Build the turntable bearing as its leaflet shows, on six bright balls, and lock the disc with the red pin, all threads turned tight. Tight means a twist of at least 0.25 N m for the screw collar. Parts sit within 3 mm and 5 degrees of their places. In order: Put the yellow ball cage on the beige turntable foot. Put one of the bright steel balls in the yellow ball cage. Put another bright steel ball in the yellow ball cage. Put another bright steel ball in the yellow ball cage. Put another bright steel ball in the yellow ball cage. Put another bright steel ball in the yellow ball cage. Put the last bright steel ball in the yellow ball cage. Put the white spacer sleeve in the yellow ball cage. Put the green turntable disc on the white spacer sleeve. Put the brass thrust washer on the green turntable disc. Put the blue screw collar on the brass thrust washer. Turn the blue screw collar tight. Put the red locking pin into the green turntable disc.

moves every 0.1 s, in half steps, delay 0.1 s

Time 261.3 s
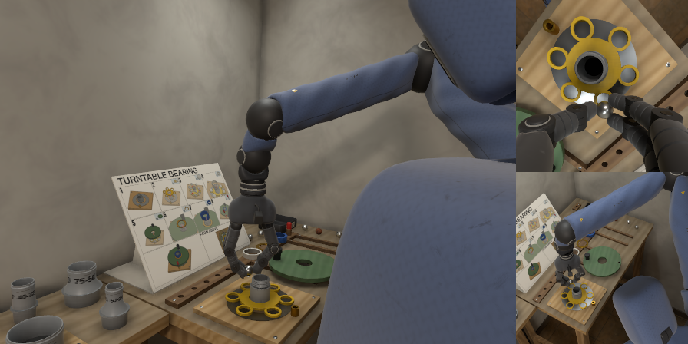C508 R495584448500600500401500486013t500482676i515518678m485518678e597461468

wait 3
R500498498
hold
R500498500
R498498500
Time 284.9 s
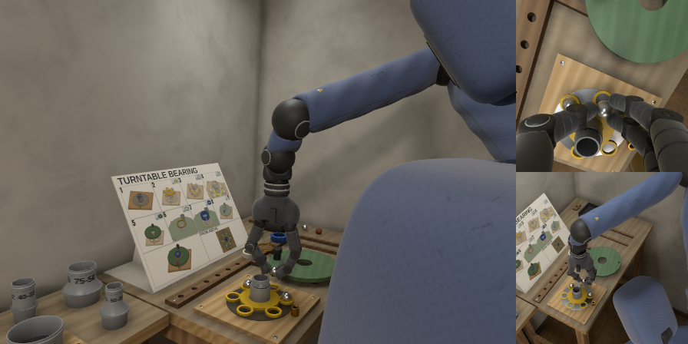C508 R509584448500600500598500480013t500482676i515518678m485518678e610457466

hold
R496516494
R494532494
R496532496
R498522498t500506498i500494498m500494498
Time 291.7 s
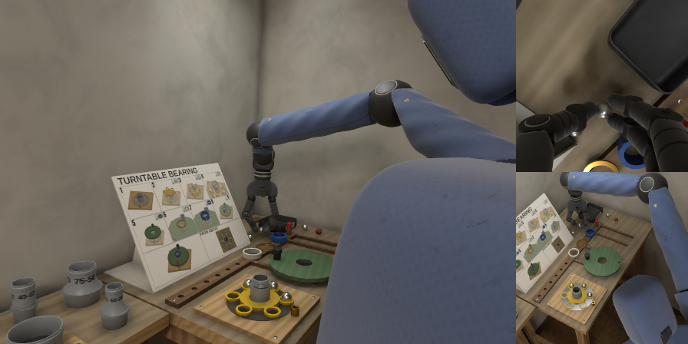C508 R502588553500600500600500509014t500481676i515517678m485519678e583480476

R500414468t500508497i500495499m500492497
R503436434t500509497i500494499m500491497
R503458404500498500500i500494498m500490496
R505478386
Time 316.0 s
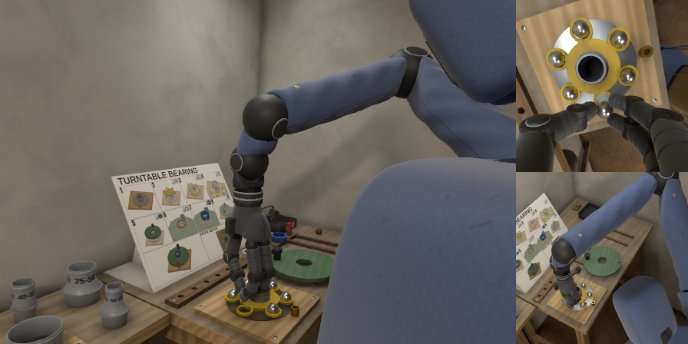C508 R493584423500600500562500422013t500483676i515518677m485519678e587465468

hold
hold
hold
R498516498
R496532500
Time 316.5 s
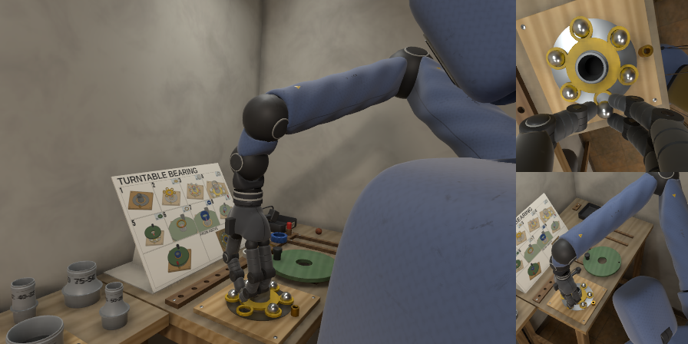C508 R493585423500600500562500422013t500483676i515518677m485519678e587466469

R496532500
R498522498t500507498i500495499m500493498
R500510496t500502499i500498499m500498499
Rt500499500i500501500m500501500
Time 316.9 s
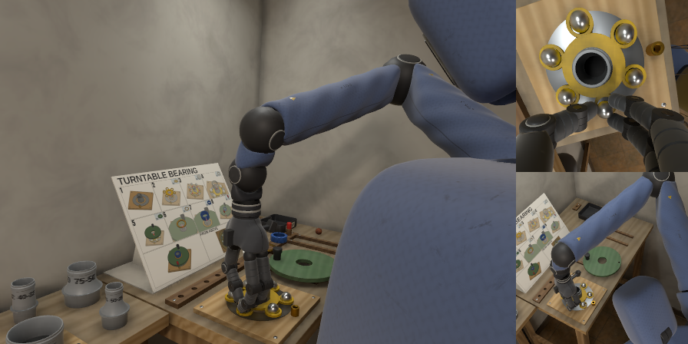C508 R493591423500600500562500422014t500482676i515518678m485519678e585469470

R500498498t500498500i500502500m500502500
Rt500497500i500504500m500504500
Ri500503500m500503500
Rt500497500i500501500
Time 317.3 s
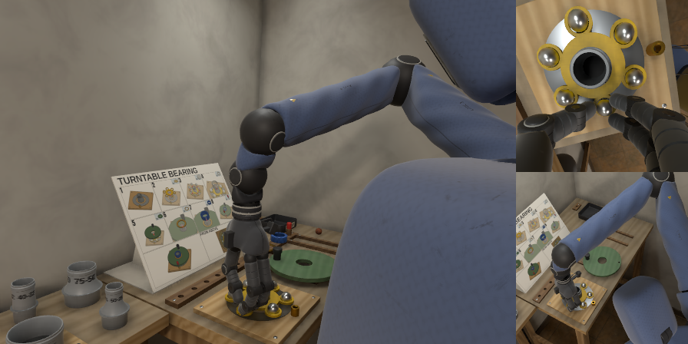C508 R493591423500600500562500422019t500479677i515521678m485521678e585469470

hold
Rm500499500
Ri500501500
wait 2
R500466502
R500436510500502500500t500496500i500504500m500504500
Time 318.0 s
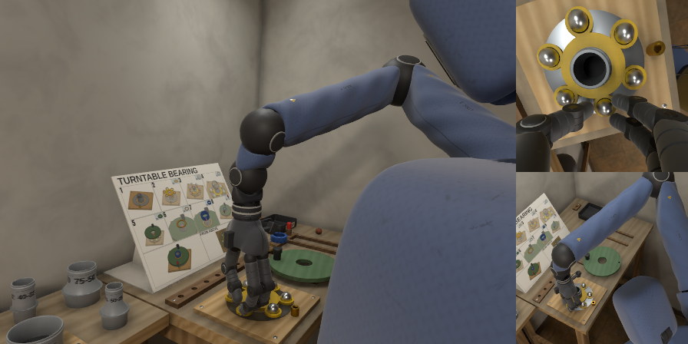C508 R493588423500600500562500422022t500477677i515522678m485522678e586468470

R501432528500520500500t500487500i500512500m500513500e535468486
R500446546500540498500t500480500i500520500m500521500e536480494
R501464564500560498500t500481500i500519500m500519500e535472488
R502482578500576500500e534476490
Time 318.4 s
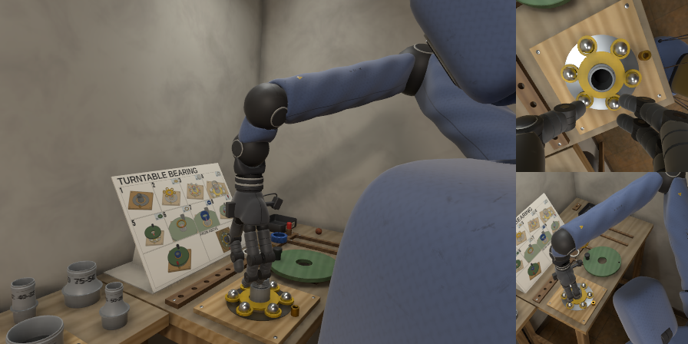C508 R494576433500600499538499407057t500459677i515539678m485539678e594461467

R502490588502584500500e530502507
R504498590502584500500e525516515
R504500594502584498500e520496501
R503498596502584500500e516498501
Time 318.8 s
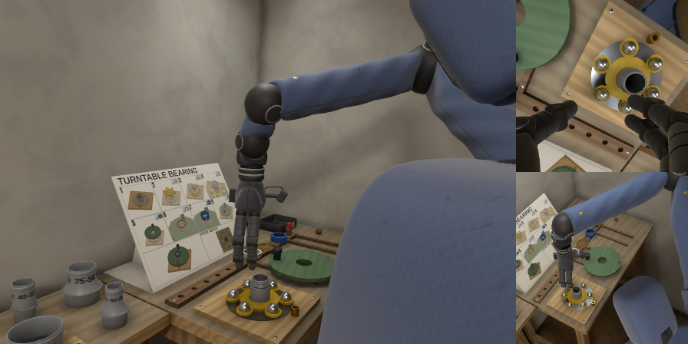C508 R495576454500600499474499403068t500454677i515544678m485544678e600461468

R502496594502584500500e515514511
R504500594502584500500e508502502
R504500594502584500500e504500500
R504496592502584500500e503520514
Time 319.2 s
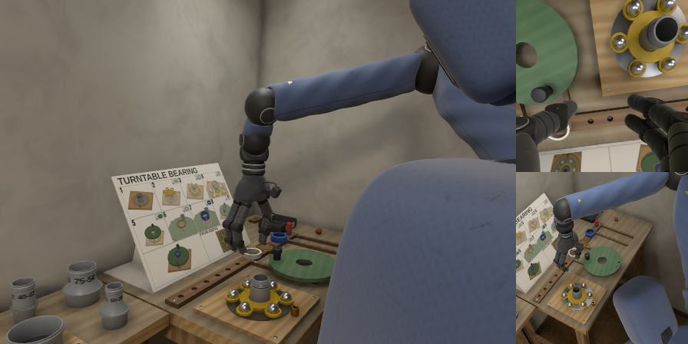C508 R495575478500600499416499446068t500454677i515544678m485544678e602461468

R504498594502584498500e497522514
R504502592502580498500e488506503
R502504576502574500500e490510506
R501510558504562500500
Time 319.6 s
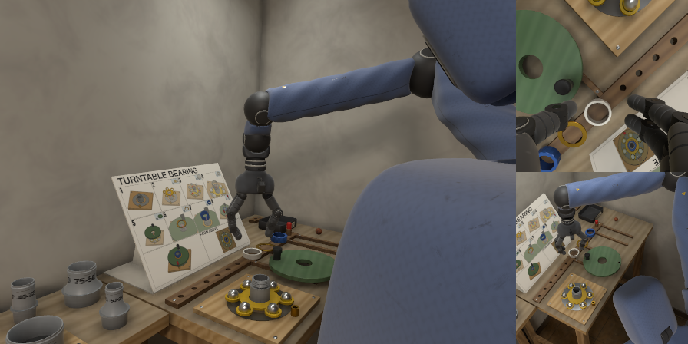C508 R496576496500600498400500497068t500454677i515545678m485544678e601464470

R502526536504534500500
R499536518
R498522504502500500500
R498506498
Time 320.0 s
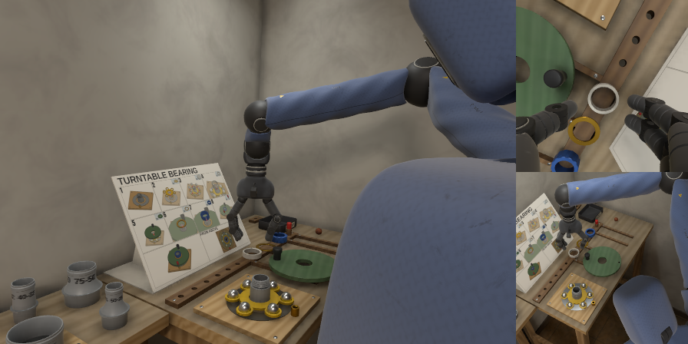C508 R497582501500600500401500512068t500454677i515545678m485544678e600469474

hold
hold
hold
R498520498
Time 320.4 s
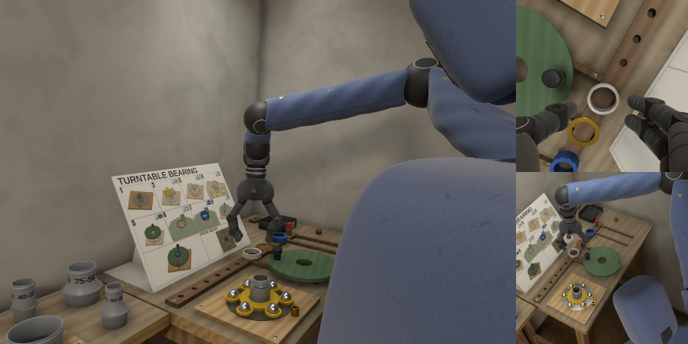C508 R497582501500600500401500512068t500454677i515545678m485544678e601469474

R498540498
R498540498e493524512
R498526498e494516508
R500520496e496516508
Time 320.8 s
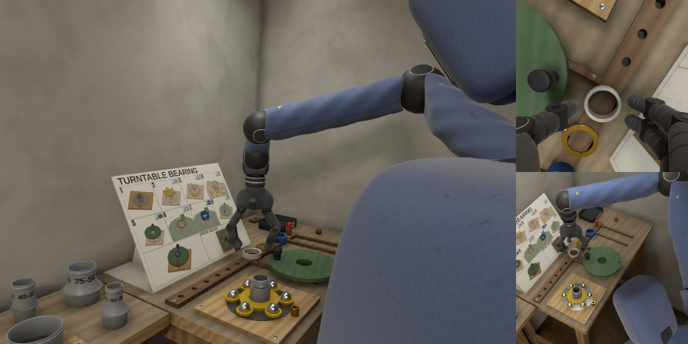C508 R496590502500600500401500512068t500454677i515545678m485544678e599474476

R500520496
hold
R498502498
Rt500504500i500496500m500496500
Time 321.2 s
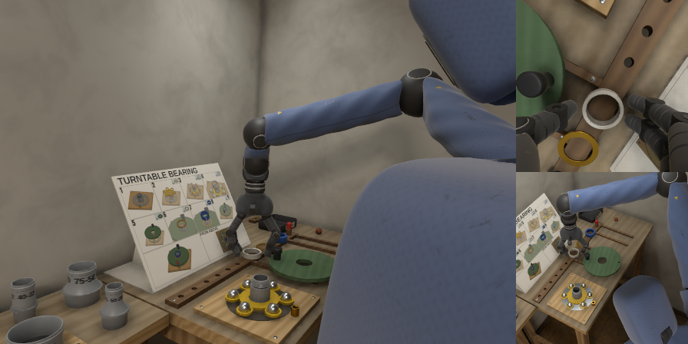C508 R496593501500600500401500512068t500454677i515544678m485544678e599475477

Rt500505500i500495500m500495500
Rt500505500m500495500
Rt500505500i500495500m500495500
Rt500505500i500495500m500495500
Rt500505500i500495500m500495500
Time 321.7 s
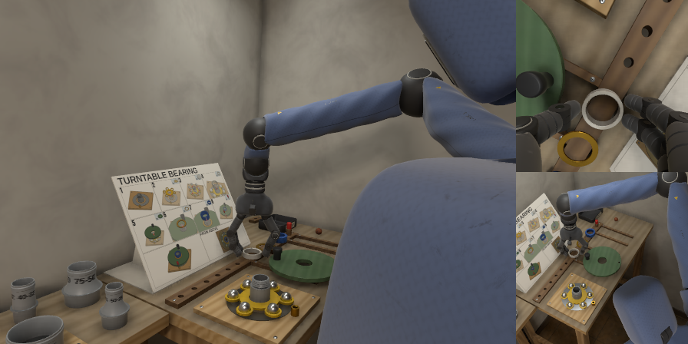C508 R496593501500600500401500512056t500460677i515539678m485538678e599475477

Rt500505500i500495500m500495500
Rt500500499i500495500m500499500
Rt500503499i500499500m500497499
R500498498t500508498i500497499m500495498
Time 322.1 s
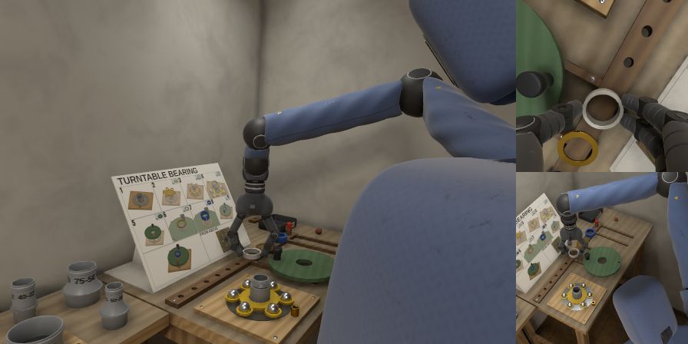C508 R496593501500600500401500512052t500461677i515535678m485536678e599475477

Rt500512497i500495498m500492498
Ri500493499
Rt500510498i500493499
hold
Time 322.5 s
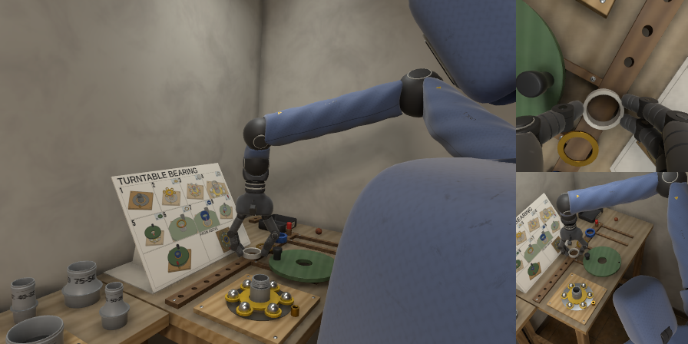C508 R496593501500600500401500512050t500464676i515536678m485536678e599475477

hold
R498494498
R498486498
R500460496
R500432494
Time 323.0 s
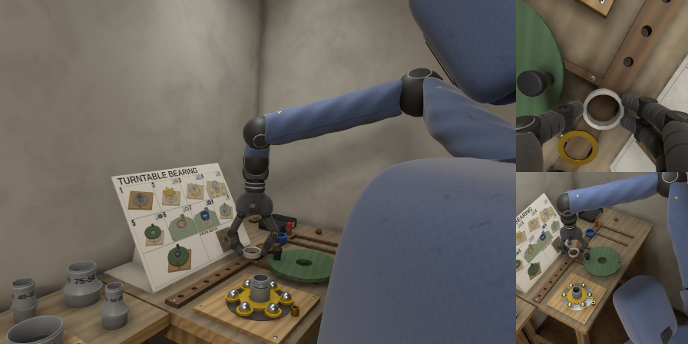C508 R496591502500600500401500512050t500464676i515536678m485536678e600473476

R501420476500498500500e507458476
R502426452500494500500e511456473
R504448424500482500500e513464479
R506472406500470498500e515474485
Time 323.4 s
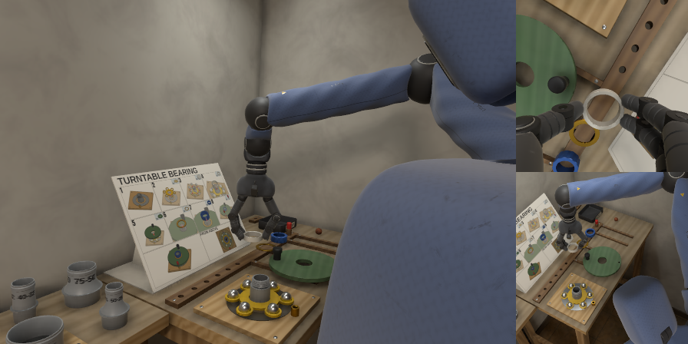C508 R497575492499600501400499505050t500464676i515536678m485536678e604464470

R507488396498468498500e512482489
R507496392498470500500e512486491
R507498390498470500500e508486492
R507498390498470498500e502488492
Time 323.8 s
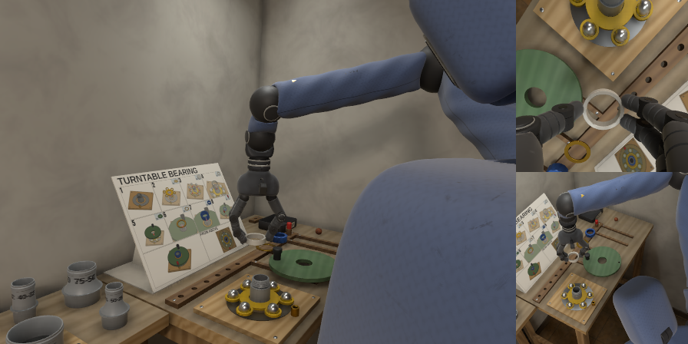C508 R499574468500600501402500481050t500464676i515536678m485536678e606459467

R507500392498472498500e498490492
R505500392498472500500e496490492
R507498394498472500500e494490492
R507500400498474500500e490492492
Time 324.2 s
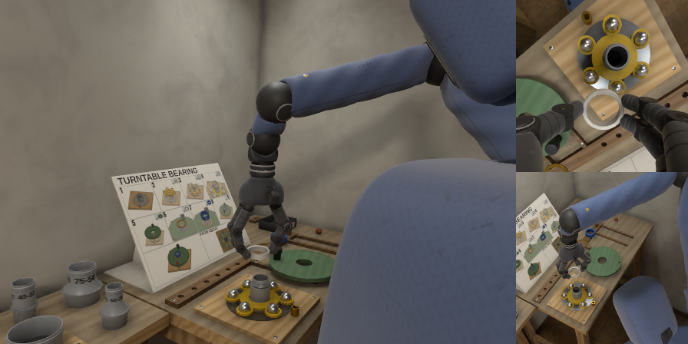C508 R501574448500600501407500463050t500464676i515536678m485536678e605455464

R503510428498480500500
R500520460496488498500
R499516482
hold
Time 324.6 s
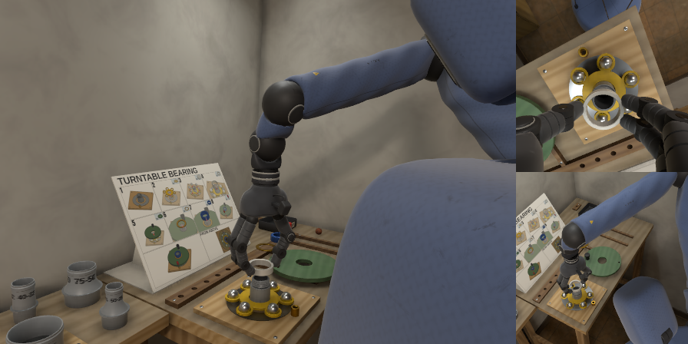C508 R502577435500600500413500451050t500464676i515536678m485536678e602456464

hold
hold
hold
R498512496
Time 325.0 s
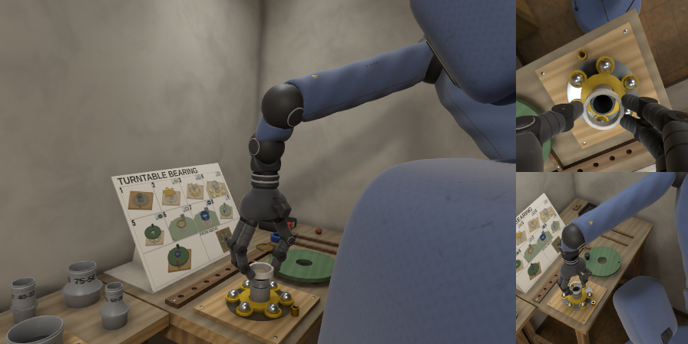C508 R502577435500600499413500451050t500464676i515536678m485536678e602456465

R500526496
R500534498
R500532498
R500532498e490516510
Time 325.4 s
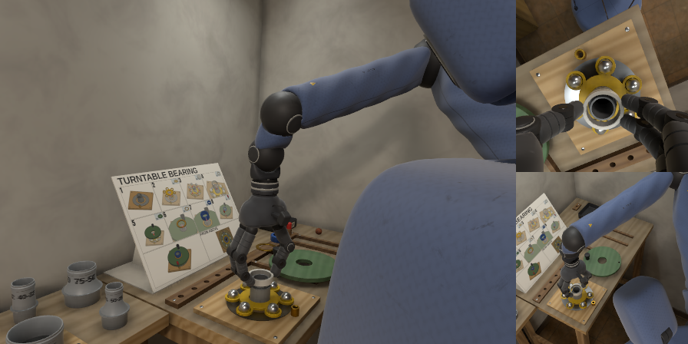C508 R502584435500600499413500451050t500464676i515536678m485536678e600460467

R500530496
R498526496
R498518498t500507499i500494499m500494499
R500508498t500503500i500498500m500498500
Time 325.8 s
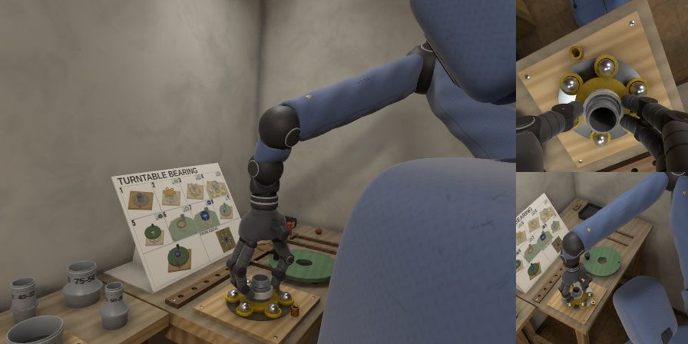C508 R502590435500600499413500451050t500463676i515535678m485536678e598463469

R500502498t500499500i500501500m500501500
Rt500498500i500503500m500502500
Rt500498500i500503500m500503500
hold
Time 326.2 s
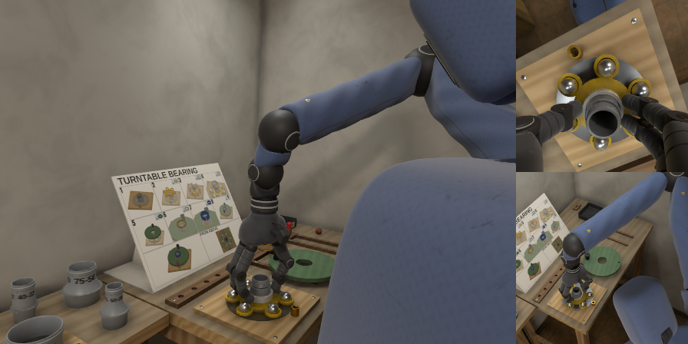C508 R502590435500600499413500451054t500461677i515537678m485538678e598463469

Rt500499500
Ri500501500
hold
hold
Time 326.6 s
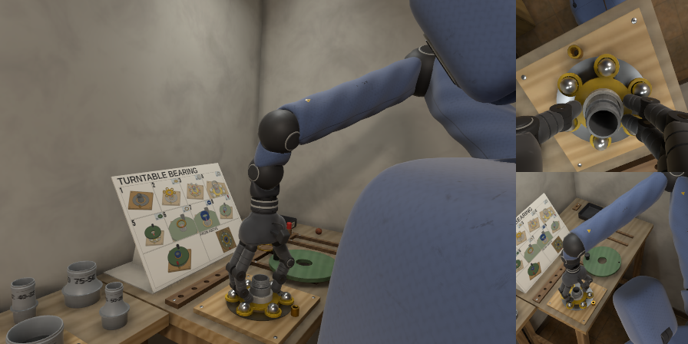C508 R502590435500600499413500451056t500460677i515538678m485539678e598463469

R500468500
R502438506t500496500i500504500m500503500
R513426521t500488500i500512500m500512500e545462478
R526434537t500480500i500520500m500520500
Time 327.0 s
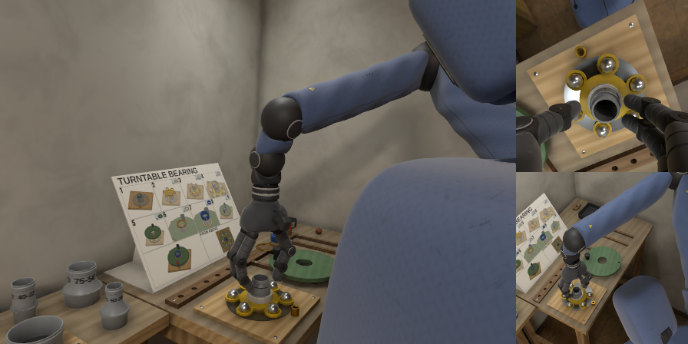C508 R504580437500600500413500451064t500456677i515542678m485543678e604457466

R535452552t500475500i500525500m500525500
R539474566t500476500i500527500m500527500
R541488572502502500500t500473500i500523500m500525500
R543496570t500477501i500523500m500520501e554504501
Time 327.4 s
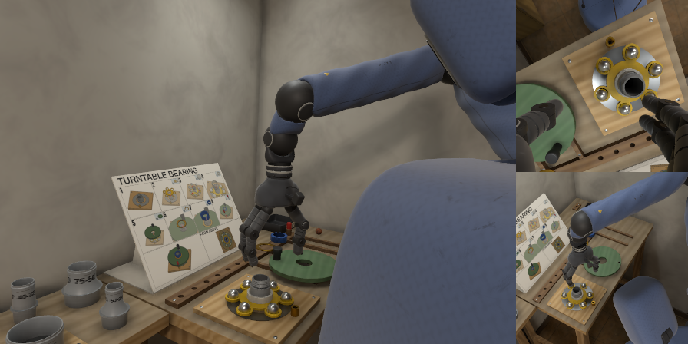C508 R512573452499600499412499452125t500426677i515573679m485574679e618456466

R543498568t500483500e548504502
R543496568i500510499m500509499e546508504
R543498570t500496499e546510504
R543500570m500504499e542512502
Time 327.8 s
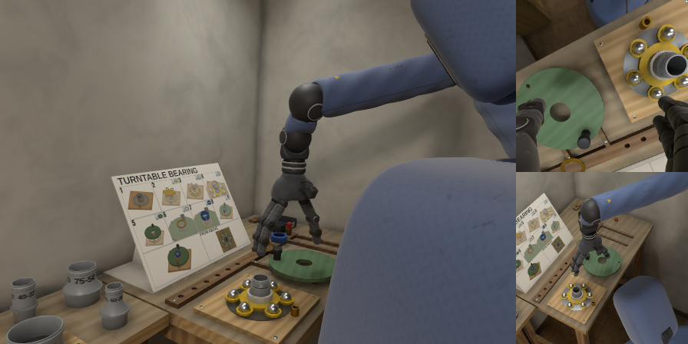C508 R522573468499600500412499452152t500409677i515589678m485589679e629457466

R543500570500502498500e540512502
R541504566i500501500e534514504
R535520556e527518511
R526534539
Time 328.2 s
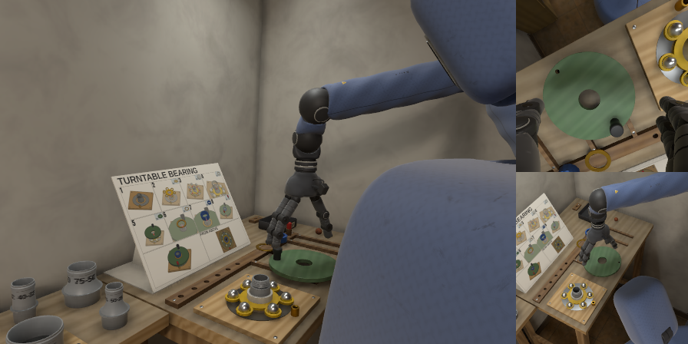C508 R531575483500600499412499453152t500407677i515591678m485591678e637460467

R513542519
R504540508
R500524500
hold
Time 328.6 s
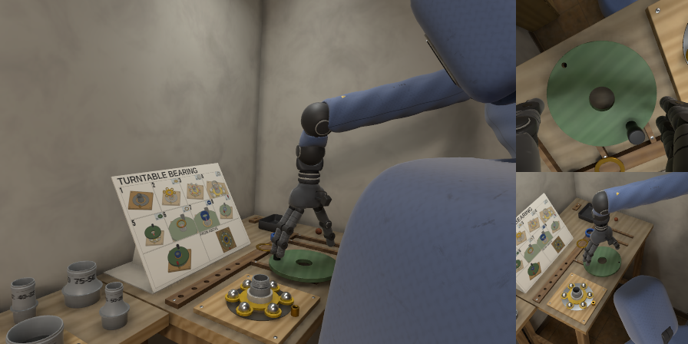C508 R533584486500600499412500453152t500407677i515591678m485591678e637465470

hold
hold
hold
Rt500496498i500504498m500504498
Rt500487491i500514492m500514492
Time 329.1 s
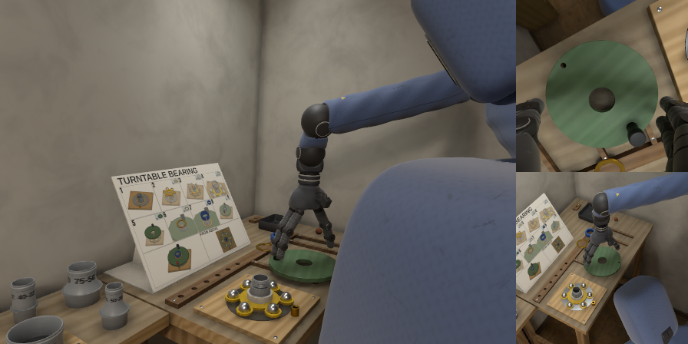C508 R533583486500600499412500453152t500407676i515591678m485591678e637465470

Rt500479484i500523486m500523486
Rt500477482i500523484m500523484
Ri500516488m500516488
Rt500492493
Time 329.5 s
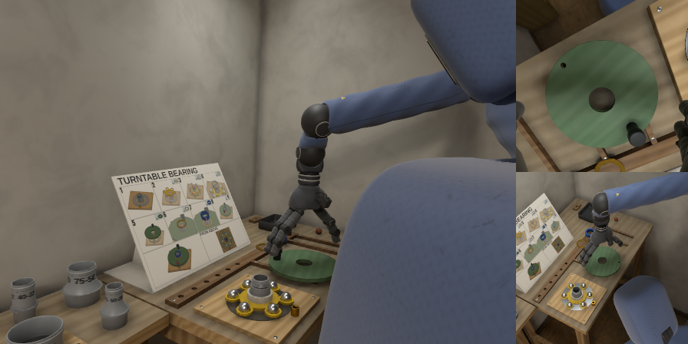C508 R533583486500600499412500453152t500382658i515616661m485616662e637465470

Rt500498498
Ri500502499
R500500498
R500516498502500500500
R500534498
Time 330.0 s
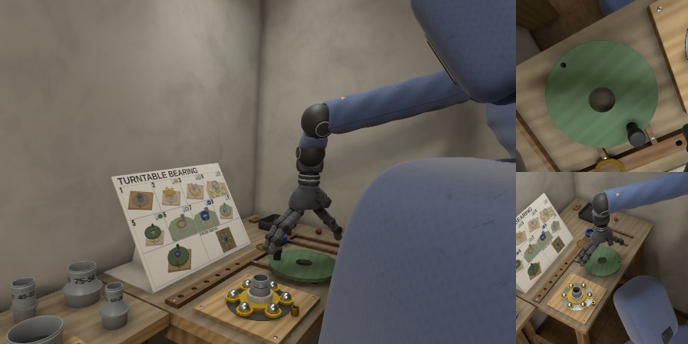C508 R534584486500600500412500453152t500381657i515619660m485617661e637466471

R498544498e497524514
R498544498e495524514
R500534496e499522514
R500524498e501518512
